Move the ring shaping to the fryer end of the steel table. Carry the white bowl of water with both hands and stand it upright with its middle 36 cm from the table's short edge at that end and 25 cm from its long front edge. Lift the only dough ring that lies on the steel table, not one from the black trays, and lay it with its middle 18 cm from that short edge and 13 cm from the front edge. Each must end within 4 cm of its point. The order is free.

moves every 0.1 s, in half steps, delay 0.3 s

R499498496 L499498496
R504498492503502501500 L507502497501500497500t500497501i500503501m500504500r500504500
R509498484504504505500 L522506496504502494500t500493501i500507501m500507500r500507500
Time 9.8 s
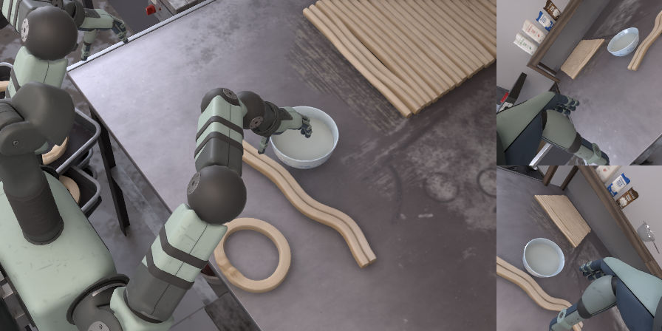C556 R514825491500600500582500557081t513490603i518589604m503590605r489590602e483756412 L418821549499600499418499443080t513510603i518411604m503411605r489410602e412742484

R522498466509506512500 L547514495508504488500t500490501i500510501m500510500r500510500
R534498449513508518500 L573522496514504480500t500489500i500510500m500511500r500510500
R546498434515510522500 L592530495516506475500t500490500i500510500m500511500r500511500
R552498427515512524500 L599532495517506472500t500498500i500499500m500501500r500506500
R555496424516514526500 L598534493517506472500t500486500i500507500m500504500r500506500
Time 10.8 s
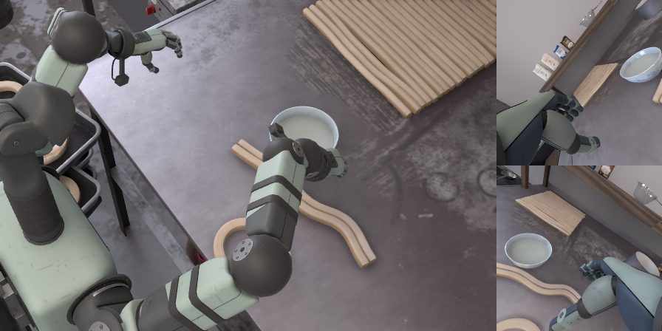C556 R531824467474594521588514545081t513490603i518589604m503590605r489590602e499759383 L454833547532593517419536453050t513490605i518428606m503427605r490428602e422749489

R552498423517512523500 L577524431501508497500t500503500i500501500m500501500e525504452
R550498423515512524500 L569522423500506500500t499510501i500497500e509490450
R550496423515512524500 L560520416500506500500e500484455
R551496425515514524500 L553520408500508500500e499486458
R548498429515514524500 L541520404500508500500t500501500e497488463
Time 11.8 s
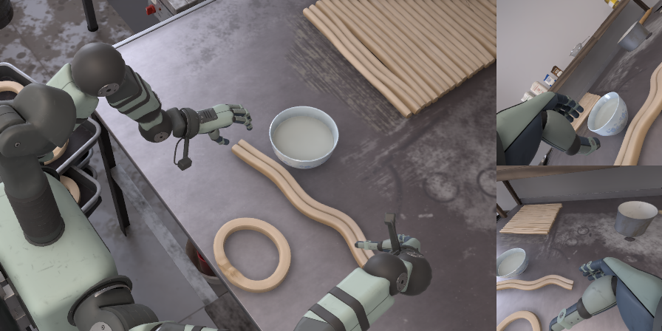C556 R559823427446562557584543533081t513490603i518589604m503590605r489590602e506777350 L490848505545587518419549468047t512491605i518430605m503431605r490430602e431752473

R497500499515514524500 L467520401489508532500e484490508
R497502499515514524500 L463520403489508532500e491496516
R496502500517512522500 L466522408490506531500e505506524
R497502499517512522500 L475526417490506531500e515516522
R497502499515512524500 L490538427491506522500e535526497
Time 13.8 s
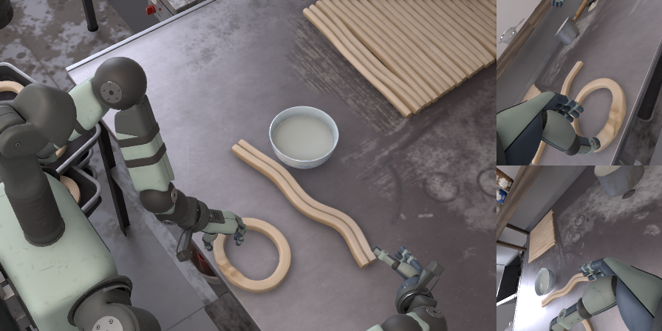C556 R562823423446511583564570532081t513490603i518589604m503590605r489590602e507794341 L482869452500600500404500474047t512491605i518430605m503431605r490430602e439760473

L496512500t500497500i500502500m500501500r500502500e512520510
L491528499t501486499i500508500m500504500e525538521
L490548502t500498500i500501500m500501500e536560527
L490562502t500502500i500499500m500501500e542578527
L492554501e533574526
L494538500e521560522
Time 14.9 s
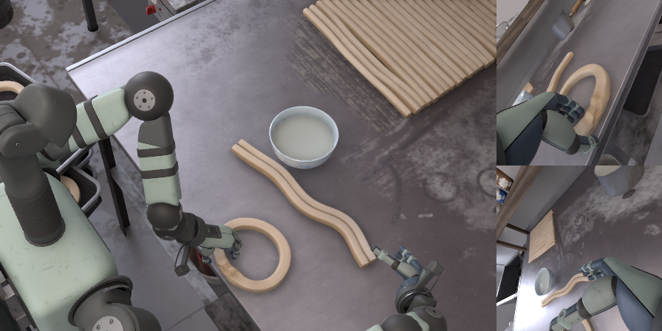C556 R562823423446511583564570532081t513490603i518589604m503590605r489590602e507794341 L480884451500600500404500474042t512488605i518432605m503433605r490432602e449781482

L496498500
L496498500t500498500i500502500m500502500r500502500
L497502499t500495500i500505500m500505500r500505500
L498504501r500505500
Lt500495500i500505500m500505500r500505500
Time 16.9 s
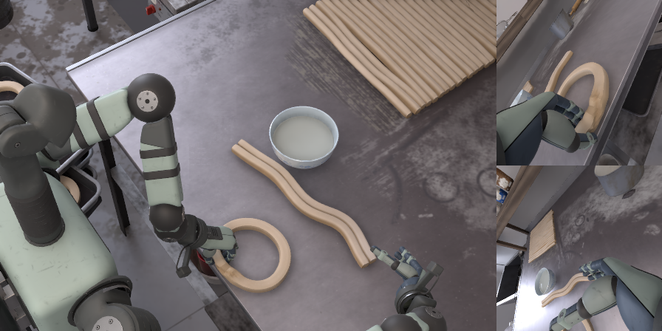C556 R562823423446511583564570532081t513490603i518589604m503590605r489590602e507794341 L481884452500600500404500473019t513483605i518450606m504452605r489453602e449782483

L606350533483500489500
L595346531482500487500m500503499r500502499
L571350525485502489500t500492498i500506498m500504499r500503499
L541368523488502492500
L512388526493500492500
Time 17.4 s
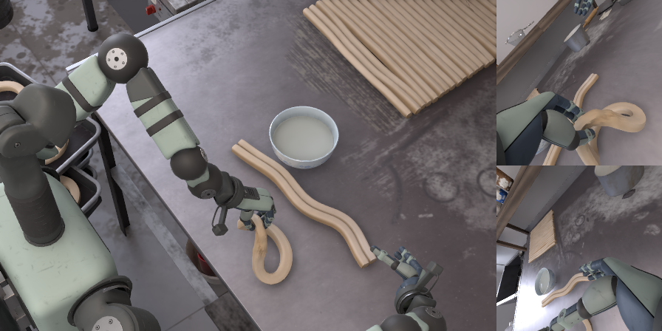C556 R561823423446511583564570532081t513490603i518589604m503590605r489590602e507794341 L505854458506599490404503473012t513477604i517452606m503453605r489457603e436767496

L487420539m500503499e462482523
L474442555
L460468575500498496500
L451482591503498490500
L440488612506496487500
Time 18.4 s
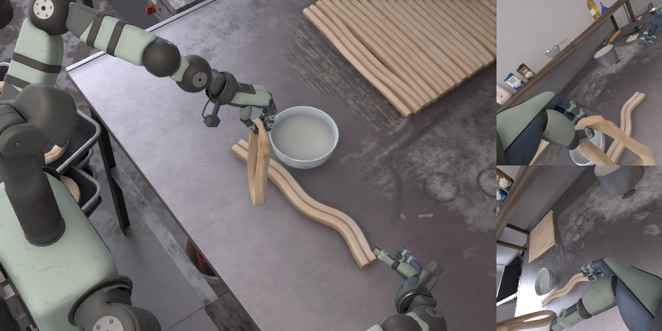C556 R562823423446511583564570532081t513490603i518589604m503590605r489590602e506794341 L502816494523596486406518471009t513476604i518453605m503455605r489459602e402760517

L418490652517496483500i500505499
L418490652519496482500
L424488644518498480500t500493499
L429488636516498481500m500503499r500501500
L438492619515498484500
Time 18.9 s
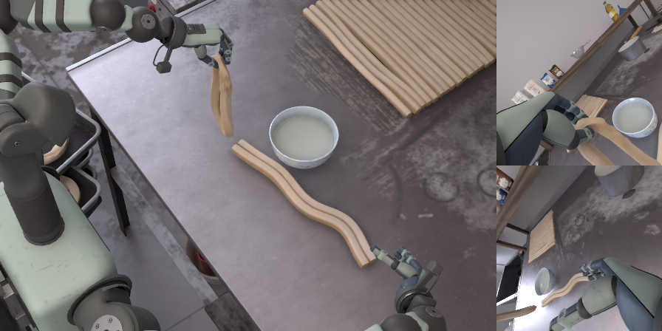C556 R561823423446511583564570532081t513490603i518589604m503590605r489590602e507794341 L481813536540592501412539472008t513476604i518454605m503455605r489460602e369778530

L448494596512500487500t501492498i499505498m501504499r500502500
L457500578507500491500t501491498
L465512560505500496500
L469540537m500503499
L468570516501500502500
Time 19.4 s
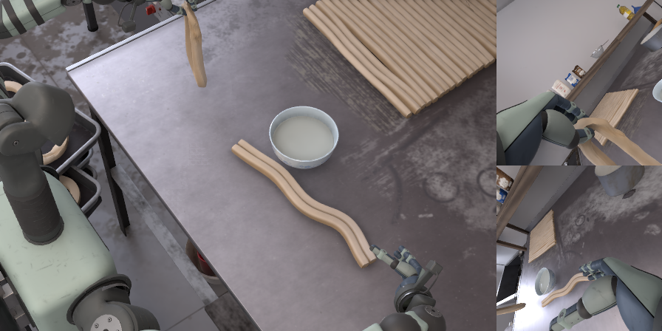C556 R561823424446511583564570532081t513490603i518589604m503590605r489590602e507794341 L464811572555583514421556477007t513476605i518455605m503456605r489461602e354794531

L445602495498498505500i500505499
L421624476497498510500
L401638469496500512500e436592460
L393644465496502512500t500491498i499506498m500504498
L389644467496500512500
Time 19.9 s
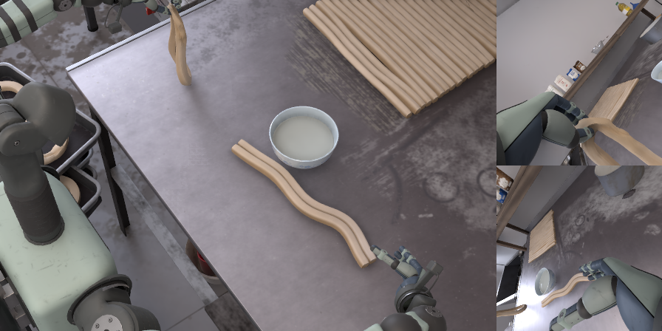C556 R562823424446511583564570532081t513490603i518589604m503590605r489590602e507794341 L454826581554583515420556478006t513475605i518455605m503457606r489462602e349803530

L394636467498500511500
L408618470496500512500
L427594476495500510500t500492498
L451568484496500508500
L475542490498500505500t500493499
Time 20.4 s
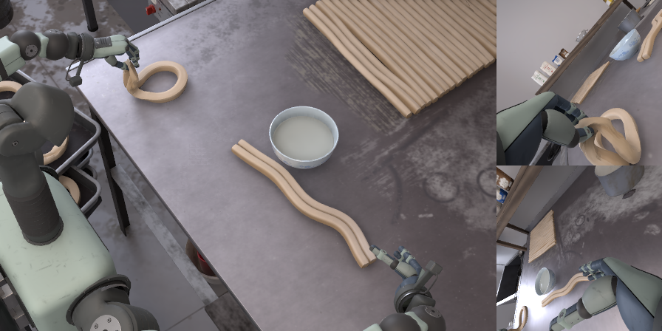C556 R561823424446511583564570532081t513490603i518589604m503590605r489590602e507794341 L424865573545588513415547476005t513474605i517455606m503457606r489462602e332825515

L490520497m501503499
Li500504499
L502500499501500502500t500494498
L502500499t500495499m500504499e503506501
hold
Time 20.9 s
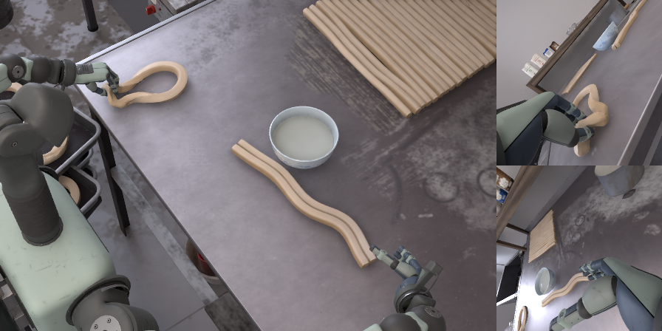C556 R561823423446511583564570532081t513490603i518589604m503590605r489590602e507794341 L412881570540591511412541475005t513474605i517456606m503457606r489462602e328828509

Lt500495499i500503499m500503499
Lt500495499
L502496499t500497499i500501500m500500499r500497501
Lt500501500i500493501m500491500r499489501
L500496500t499505500i500487500m500487500r499480501
Lt500506500i500486500m500485500r500484500
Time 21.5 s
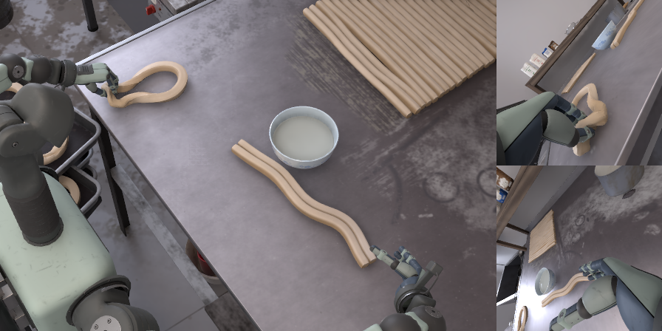C556 R561823423446511583564570532081t513490603i518589604m503590605r489590602e507794341 L412882570539591511412540476005t513475605i518456606m503458606r489462602e328829509

Lt500506499i500486499r501492499
Li500494499r501494499
Lt500502499
Li500501499
hold
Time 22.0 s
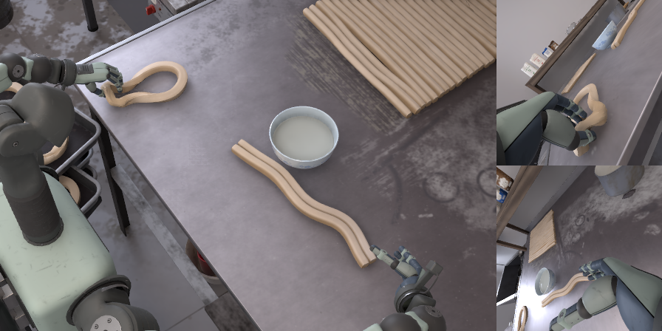C556 R561823424446511583564570532081t513490603i518589604m503590605r489590602e507794341 L412881570539591511412540475026t513481605i518442606m503442606r489444603e328829509

L501496497
Lt500499500
hold
Lt500498500
Lt499498501
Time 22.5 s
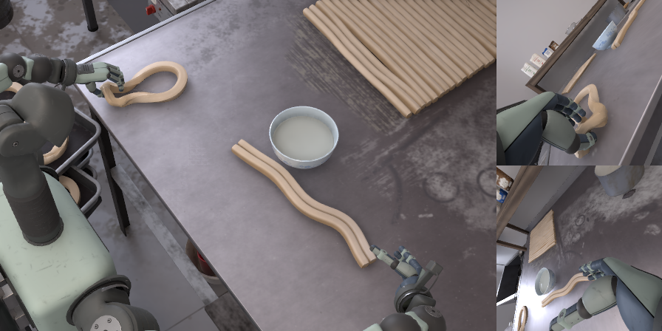C556 R561823424446511583564570532081t513490603i518589604m503590605r489590602e507794341 L413881570539591511412541475029t513483604i518440605m503441606r489439602e328828509

R498500501502500499500 L497494499t499502501i500497500m500496499r500497500
R495502504503500501500 L497482499t500506500i500494500m500493499r500494500
R491506510503502503500 L499460498t500507500m500494500
R488510519505504507500 L505428496
R485514527506506511500 L517406494497500499500
R478520538509506514500 L542408486492494495500
R473524548510508515500 L566428482486484490500t500499500
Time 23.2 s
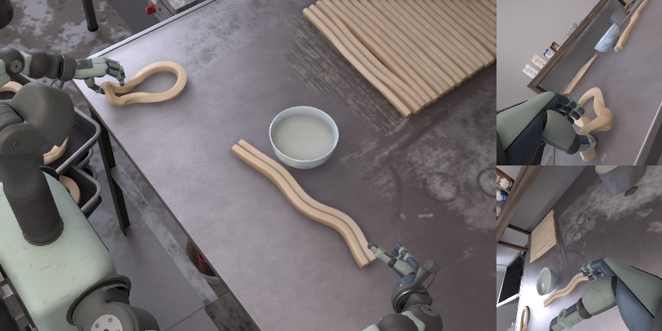C556 R560824426447509584563570533081t513490603i518589604m503590605r489590602e507795340 L413875569539591511412540475040t512488605i518435605m503434605r489434602e327827509

R467532561511510519500 L578456479475470484500
R462534570515512522500 L585482477464460477500e523508521
R461536572517514522500 L603494472461458476500e535498536
R460534570517512522500 L614498468463458475500e551468556
R464534565515512522500 L608500468466462477500
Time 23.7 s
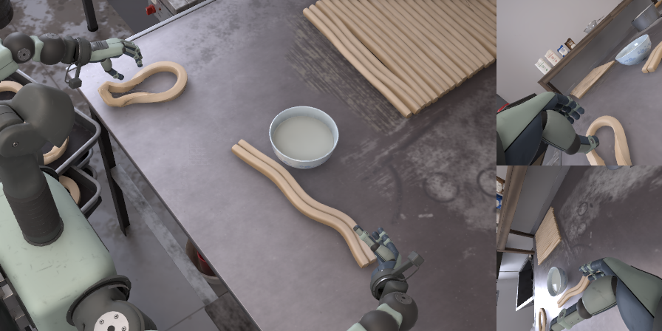C556 R554831440453493588554576535081t513490603i518589604m503590605r489590602e507801340 L429857565546589505422543455041t512488605i518435605m503434605r489434602e329825512

R467530559512510521500 L596500472469464480500
R468528557513510517500 L590500477471464481500e615374572
R466528558513510517500 L591500474470464482500
R467530559511510519500 L598502470467464480500
R464532565514510520500e509548548 L608498468466462477500
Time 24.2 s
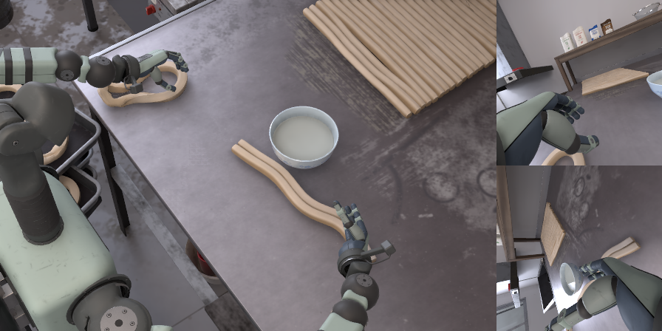C556 R545839457465474590543581540081t513490603i518589604m503590605r489590602e511810346 L456856558562579497451536421041t512488605i518434605m503434605r489434602e345811527

R464532565514512520500e506552551 L615500465466460477500
R466530558513510518500e503546548 L619498464465458475500
R471524549511508517500e500542547 L619496464463458475500
R477518541509508514500 L609498466466460477500
R480514533508506510500 L597498468469464480500
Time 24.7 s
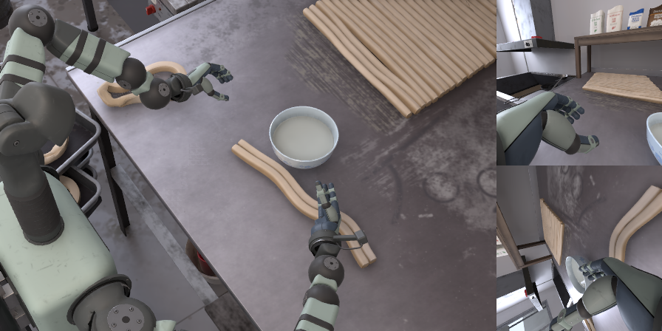C556 R536848476482456588532582547081t513490603i518589604m503590605r489590602e513821358 L488857549578563500492510401041t512488605i518434605m503434605r489434602e386791536

R485510523505504507500 L570498476475472486500
R490506512501502504500 L541498485486482490500
R492500507501502502500 L517498494493492494500
R494498502
L498498501500500500500
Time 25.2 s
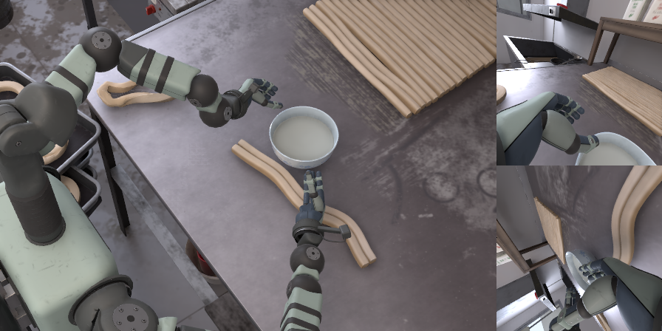C556 R532852485491449585526582552081t513490603i518589604m503590605r489590602e513830367 L513857541586551510521483404041t512488605i518434605m503434605r489434602e420798527

hold
hold
L497498499
R499498498
hold
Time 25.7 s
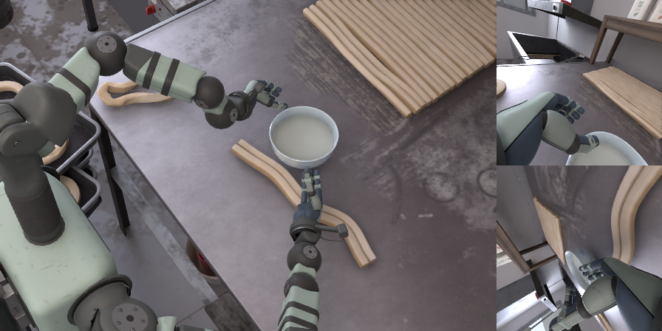C556 R531852486493448585526582552081t513490603i518589604m503590605r489590602e513830368 L516857541586549512524479405041t512488605i518434605m503434605r489434602e423799525

R499498498
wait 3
Rt503501501i500502499
Rt526517502i501508496m500506499r500502499
Rt547543492i503522487m500515496r499510496
Rt545566475i504528481m500528489r498517493
Rt516574462i504524481m500527487r496526483
Rt491557467i502512488m500519488
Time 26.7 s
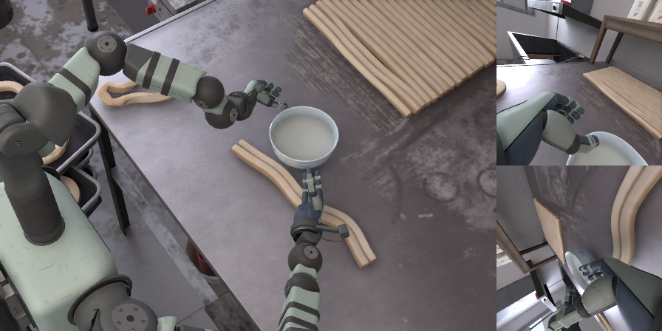C556 R531852486493448585526582552081t521493605i518590604m503591605r489590602e513830368 L516857541586549512524479405041t512488605i518434605m503434605r489434602e423799526

Rt482531481i501504496m500511490
Rt486512494i500502497m501506494r499506494
Rt491505499r500503497
R499502503 L501502497t500497500i500503500m500504500r500503500
R499508509 L510508498t500495500i500505500m500505500r500505500
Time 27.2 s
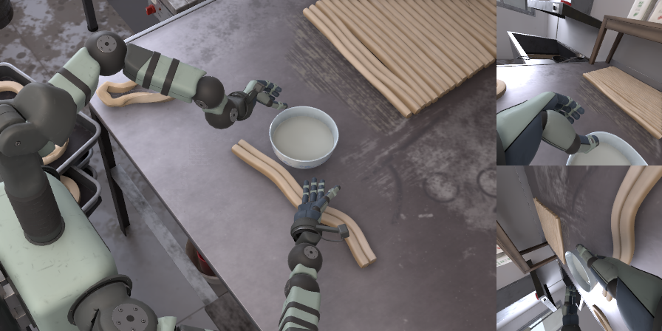C556 R531852486493448585526582552027t555582565i522618585m503625589r485618585e513830368 L516857541586549512524479405041t512488605i518434605m503434605r489434602e423799526

R499520520 L518520497t500495500m500505500r500505500
R501532532t500501499 L525530497t500495500i500504500m500504500r500505500
R501536538 L525536499t501495499m500502499
R499530537t501500499 L517536500t502483495i500509498m500505498
R497520531t498501499 L509532501t500499500i500501500m500501500
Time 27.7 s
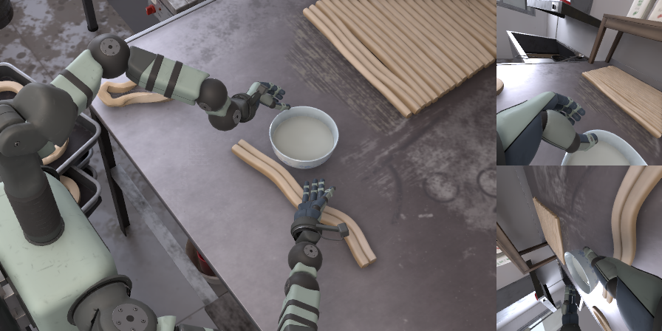C556 R531854488493448585526582552024t547587564i522618585m504628586r485621582e513832371 L518858540586549512524479405034t512485605i518438605m503438605r489437602e425801524

R496512523t498501500 L504526500
R497506516t500500499 L502518499
Rt501500500 L499506498
L497500499
hold
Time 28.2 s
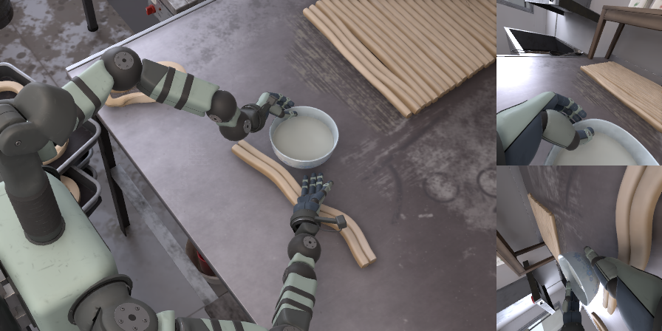C556 R531862498492448585526582552023t546588562i522618585m504628586r485621582e510837381 L523869540586549511524479405022t513477604i518443605m503442605r489441602e430806521

R497498499
hold
Lt500499500i500501500m500501500r500501500
R498498501 Lt500495500i500504500m500505500r500505500
R499498503
R498498505 Lt500495500i500505500m500505500r500505500
R496498506 Lt500496500i500505500m500505500r500505500
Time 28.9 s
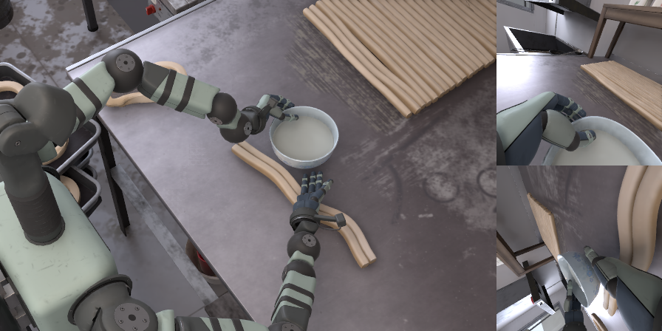C556 R531863499492448585526582552023t547587562i522618585m504628586r485621582e510837383 L523870540586549511524479405024t513479604i518442605m503442605r489442602e430807520

R496498508 Lt500496500i500505500m500505500r500505500
R496498508 Lt500496500i500505500m500505500r500505500
R496498508 Lt500496500i500505500m500505500r500505500
R498498507 Lt500495500m500505500r500505500
R498498505 Lt500495500i500500499m500500499r500505500
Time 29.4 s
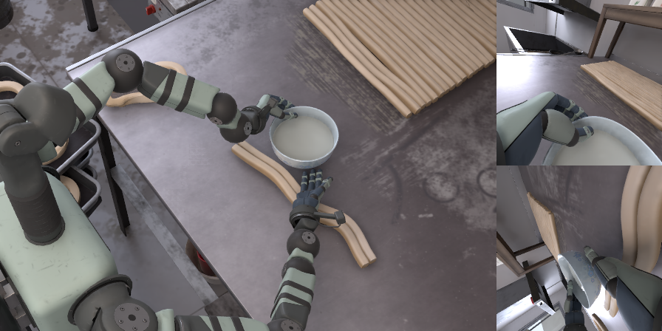C556 R531863501492448585526582552023t547587562i522618585m504628586r485621582e510838384 L523870541586549512524479405009t513472605i518450605m503451605r489450602e430807520

R497498503 Lt500495500m500499499r500504500
R497498503m499500500 Lt500495498i500504499m500503499r501502499
R497498503 Lt502480490i499515495m500509497r501505498
R497498503 Lt505468479i498523489m501514494r501508496
Lt506464474i498525486m501514492r501508496
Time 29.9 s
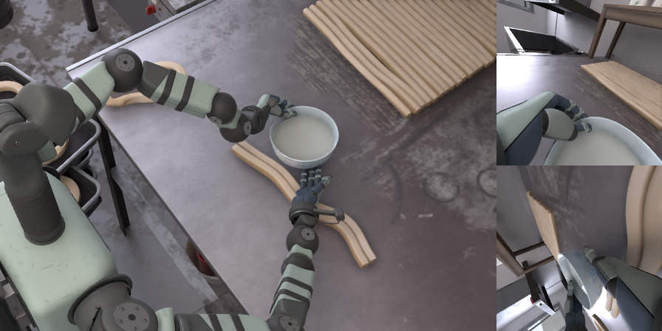C556 R531863502492449585526582551023t547587562i522618585m504629585r485621582e510838386 L523870541586549512525479405002t513466605i518451605m503452605r489455603e430807521

Lt506464475r502508496
hold
R497496499 Lr501507497
R496488501m498499502 L500492494
R495478504 L500484494
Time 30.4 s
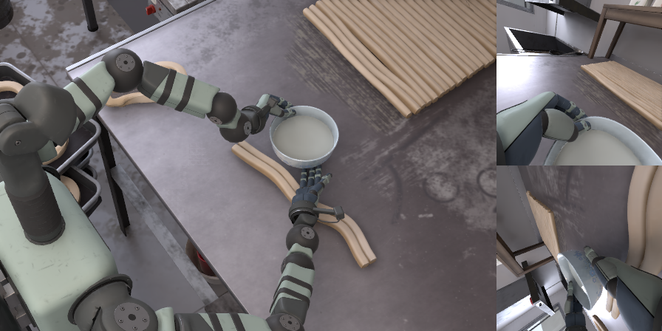C556 R531863503492449586526582551024t547587562i522618585m504629585r485621582e509838387 L523870541586549512525480405000t514464604i517454605m506455605r490456602e430807521

R494464502 L500472494
R496452501m499496505 L499460496
R496446501i501502498 L498452494
R494448502m499495505r500498503 L498452494
R496458501i501501497 L500462496
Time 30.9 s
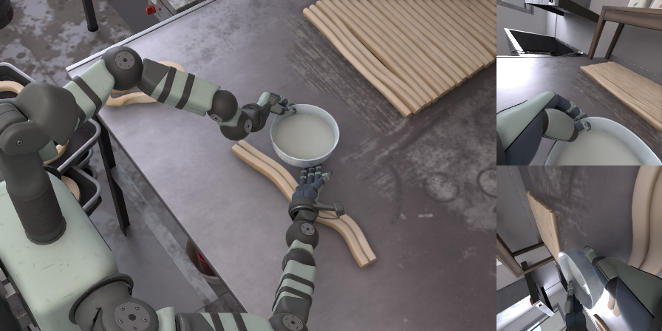C556 R531859503493450586526583550026t547587562i522619583m503632582r485623580e511836386 L523867541586550512525480405000t514464604i517455605m506455605r489456602e430806521

R496472501i501502497m499494506r500497504 L500476496i499523487m498514492r502508496
R498480501m499495505r501496504 L500486496
Ri500502498m500496505
Rm500495506 L498492494
Rr501497504 Li499523487m501513493r501507497
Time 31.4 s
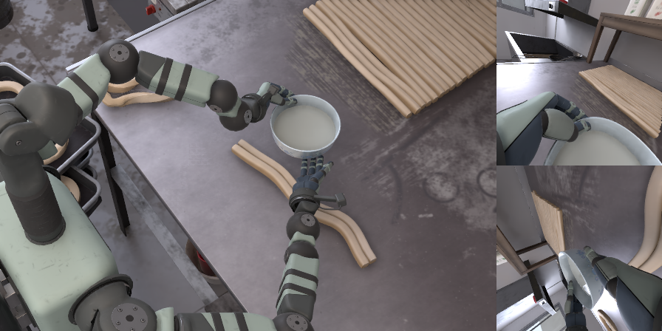C556 R531851503493450586526583550026t547588562i523621582m503632582r485623580e513831384 L523859541586549512525480405000t513464604i517455605m505455605r489456602e429801521

R494490502
R489490504m500494507r501496505 L493494498
R484490508 L486496503
R472490517i500499500m500494508 L476496509
R460490524m500493508 L463494516
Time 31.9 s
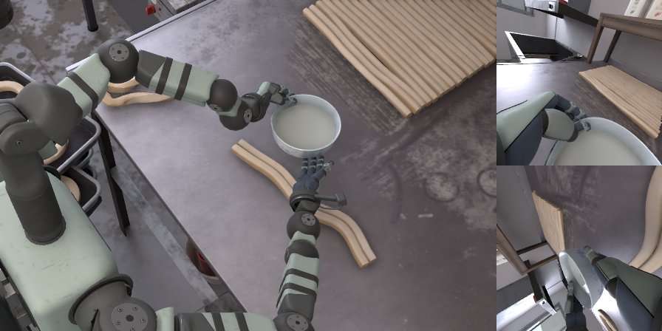C556 R531851503493450586526583550027t547588562i523622580m503632582r485623580e513830384 L523859541586549512525480405000t513465604i517454605m503455605r489456602e429801521

R444488534i500499501m499491510r500496504 L448494526e452498531
R432488540m499491510r500496504 L437494532e441498535
R427488544m499491510r500496504 L430496537
R422488548e478524549 L427496538
R422486548m499491509 L427494538
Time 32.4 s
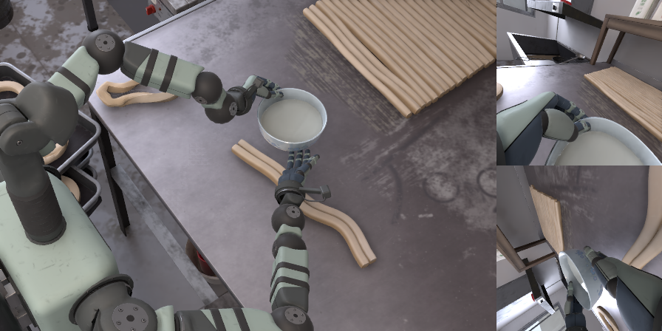C556 R522851509493450587526583550026t547588562i523621580m504630584r485622582e512831387 L514859547586549512525480405000t513464604i517454605m503455605r489456602e421800527

R421488547m499491509 L427496538t506463474i498524487r501506497
R422486548 L427496538
R422488548 L426496536
R421488547m499491509 L428496536
R423492546 L430500535
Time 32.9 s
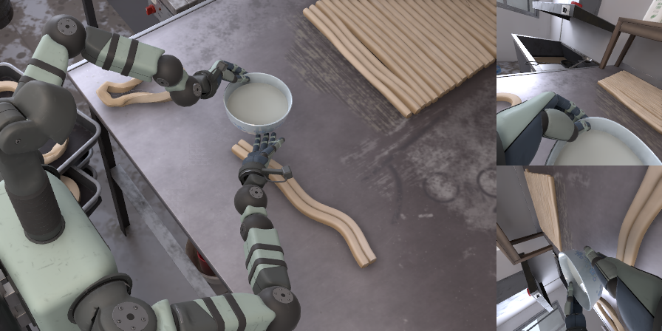C556 R504851520493451587527583549025t547588562i523621581m504629585r485621582e507835399 L496859558586549512525480405000t513464604i518454605m503455605r489456602e401798535

R437506538 L443514526
R455520528r500498503 L459528515e465524503
R475524514m499490509 L480534503
R489522506 L496532495
R497518499m499490510r500496504 L503524490
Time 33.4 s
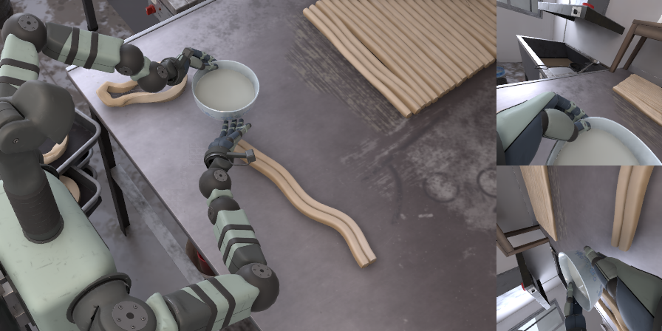C556 R484854533493451587527583549025t547588562i523621581m504629585r485621582e499839413 L476861571586549512525480405000t513464604i518454605m503455605r489456602e380799537

R497514497m499490510r500496504 L501518491
R496510495m499490510 L500512494
R496508495r500498501 L500508494
R497504497r501499501 L502504493
Rr501501499
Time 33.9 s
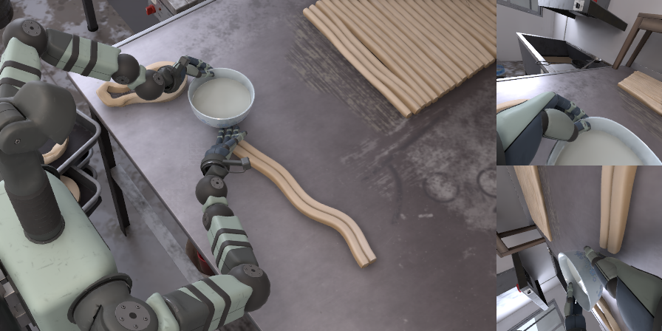C556 R483862533493451587527583549024t547588562i523621581m503628586r485620584e494844415 L474869571586549512525480405000t513464604i518454605m503455605r489456602e379803538

Rm499494505r500503497
Rm499495505
Rm499497503 Lt505466478i498522488r501505498
R499492496 Lt502483493i499510496m501506498r500502499
R500492489m498497503 Lt500501500i501500500m500499500r500499500
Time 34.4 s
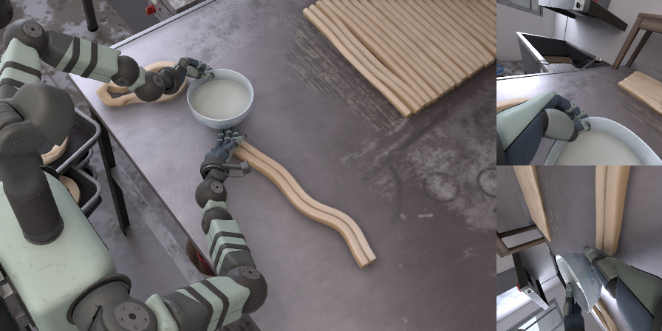C556 R482864532493450586527582550023t547588562i523621581m504625590r486620584e493845415 L474870571587549512525480405000t513464604i518454605m503455605r489456602e380803538

R500488478m498497503 Li500499500
R501482463m499498502 Li500499500r500499500
R503474450 L496492495t500499500i500499500m500499500r500499500
R500466442m500503497e531494452 L494480496t499500499i500498500m500498500r500498500
R497460441m501505495 L488460496t499504499i500495500m500495500r500493500
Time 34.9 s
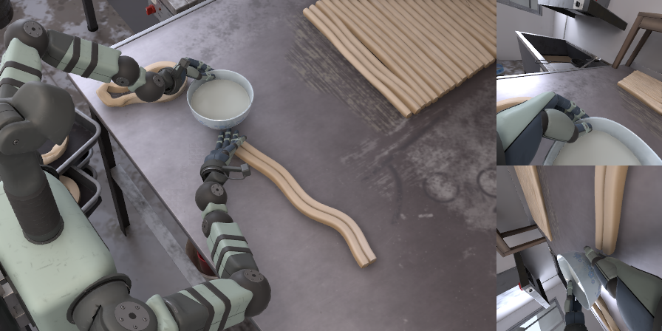C556 R482862529492449586526582551022t547588562i523621581m503624590r485621582e495845413 L475870571587549512524479405001t514468604i518453606m503454605r489455602e380803538

R495458442 L480440493t499509500i500491500m500492500r500492500
R496456444 L467432487t499512501i499489500m500490500r500491500
R496456444m500501499 L453432483t500512501i499489500m501489500r500490500
R496460450 L447438484t500512500i500490500m501489500r500489500
R496466456 L449444483497500499500t500511500i500491500m501490500r500489500
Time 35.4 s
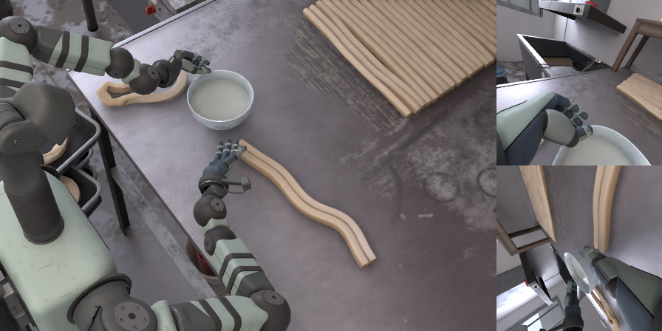C556 R482853514493449586526582551024t547588562i523621581m503628587r485621582e503842400 L471860570586549512524480405014t513473604i518446606m503447605r489448602e375801537

R497474469 L461460487r500492500
R499484481 L475474490500500500500
R500492489 L487486494
hold
hold
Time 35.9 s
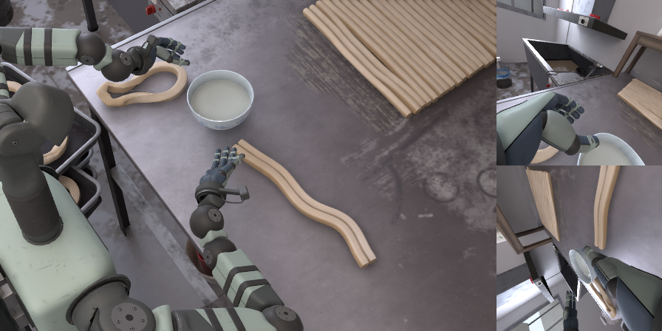C556 R481844503493449585526582551025t547588562i523621581m503629586r485621582e509837390 L458846567587549512525479405044t512489605i518432606m504432605r489433602e357801533

hold
hold
hold
L500498496
hold
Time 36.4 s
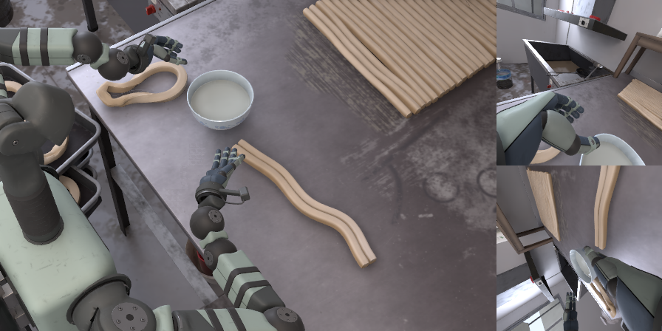C556 R481843503493449585526582551025t547588562i523621581m503629586r485621582e509837389 L458845567587549512525479405045t512490605i518432606m504432605r489432602e355802532

hold
hold
hold
hold
hold
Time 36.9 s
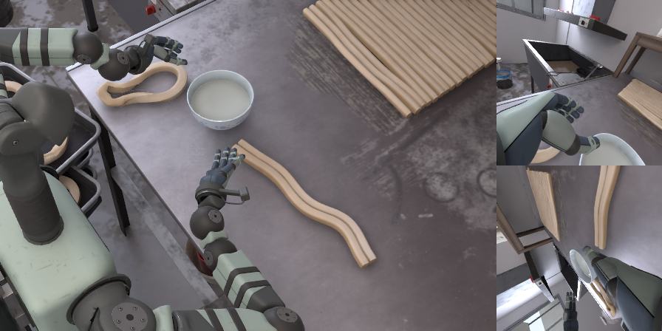C556 R481843503493449585526582551025t547588562i523621581m503629586r485621582e509837390 L458845566587549512525479405045t512490605i518432606m504432605r489432602e356802533

hold
hold
hold
hold
hold
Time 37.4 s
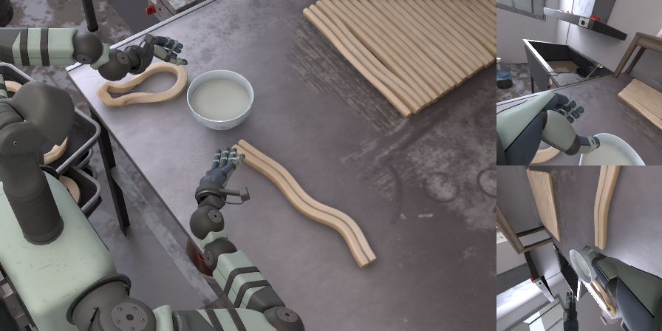C556 R481843503493449585526582551025t547588562i523621581m503629586r485621582e509837390 L458845566587549512525479405045t512490605i518432606m504432605r489432602e356802533

hold
hold
hold
hold
hold
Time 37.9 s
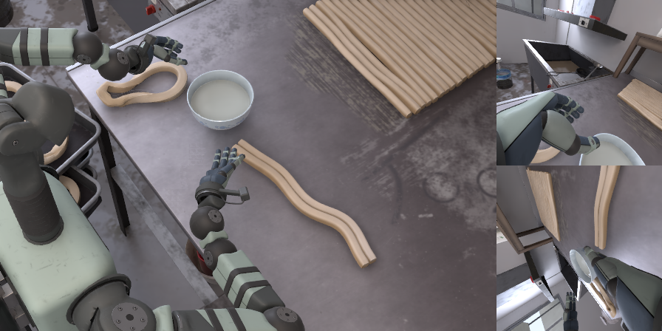C556 R481843503493449585526582551025t547588562i523621581m503629586r485621582e509837390 L458845566587549512525479405045t512490605i518432606m504432605r489432602e356802533

hold
hold
hold
hold
hold
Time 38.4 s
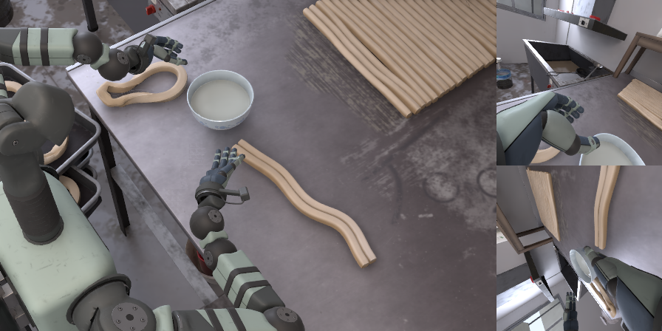C556 R481843503493449585526582551025t547588562i523621581m503629586r485621582e509837390 L458845566587549512525479405045t512490605i518432606m504432605r489432602e356802533

done
